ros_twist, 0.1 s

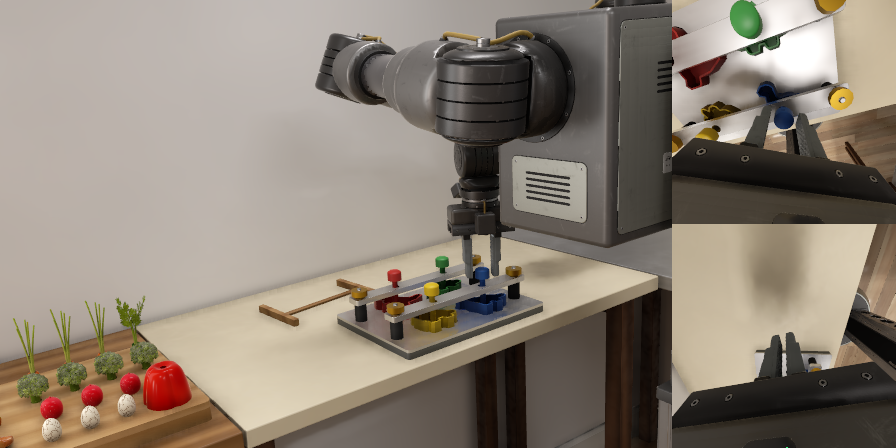R 456 -224 992, 0 0 -100, -97 -26 0, 7. L 372 -13 930, 0 0 -100, -50 -87 0, 36. Base. Camera -558 850 1347, 83 -50 -24, -53 -84 -8

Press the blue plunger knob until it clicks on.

right_twist: {linear: {x: 0.000, y: 0.000, z: 0.000}, angular: {x: 0.00, y: 0.00, z: 0.00}}
right_gripper: {position: 0.009}
left_twist: {linear: {x: -0.005, y: -0.003, z: 0.047}, angular: {x: 0.00, y: 0.00, z: 0.00}}
left_gripper: {position: 0.036}
cmd_vel: {linear: {x: 0.000, y: 0.000}, angular: {z: 0.00}}
